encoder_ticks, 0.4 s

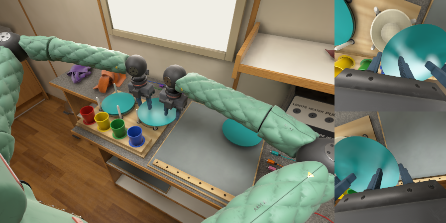R joints 103 36 -92 113 -78 86 -103, 676 -36 154, 0 7 -100, 0 -100 -7, 45. L joints 116 42 -109 116 -72 76 -110, 674 108 154, 0 -8 -100, 0 -100 8, 46. Torso joints 508. Base. Camera 138 -334 765, 62 37 -69, 49 -87 -3
3215,2458,997,3339,1156,3030,880,45,3373,2522,806,3369,1230,2918,795,46,508,0,0,2048

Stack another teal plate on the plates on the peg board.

3215,2333,1005,3258,1161,3018,921,44,3387,2629,791,3365,1228,2954,692,44,509,0,0,2048
